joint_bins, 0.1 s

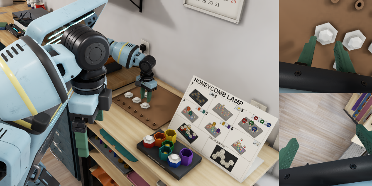R joints 11 139 53 98 -36 105 -134, 349 -254 500, 0 0 -100, 0 100 0, 110. L joints 110 89 -99 103 87 -77 66, 392 536 61, 1 -1 -100, -79 62 -1, 35. Torso joints 431. Base. Camera 509 -712 927, -10 83 -55, 99 15 4

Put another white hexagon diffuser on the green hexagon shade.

128 128 128 128 128 128 128 255 125 127 126 127 127 133 128 81 128 128 128 128
